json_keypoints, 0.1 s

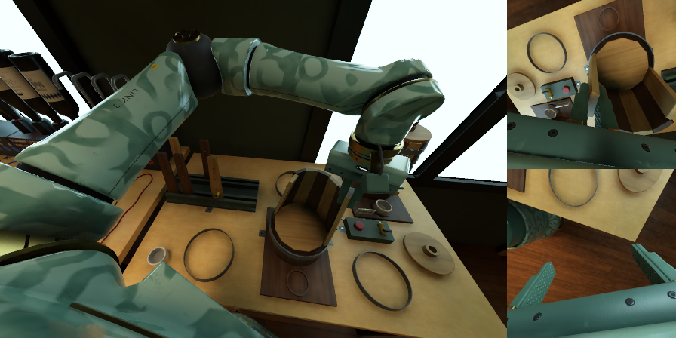R 373 -358 289, 1 0 -100, 81 -59 1, 110. L 422 -34 296, -2 -10 -100, 14 99 -10, 10. Base. Head 29 45. Camera 145 39 596, 62 34 -71, 49 -87 0
{"right": {"points": [372.1, -357.5, 409.1, 320.9, -319.5, 288.5, 425.9, -396.1, 289.7]}, "left": {"points": [423.7, -22.7, 415.3, 424.0, -19.6, 294.4, 419.8, -49.1, 297.4]}, "base": [0.0, 0.0, 0.000], "head": [0.507, 0.788]}

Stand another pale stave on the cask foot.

{"right": {"points": [372.2, -357.3, 409.1, 320.9, -319.3, 288.5, 425.9, -395.9, 289.8]}, "left": {"points": [426.5, -20.4, 405.7, 425.6, -23.6, 285.3, 422.8, -43.3, 287.5]}, "base": [0.2, 0.1, 0.000]}
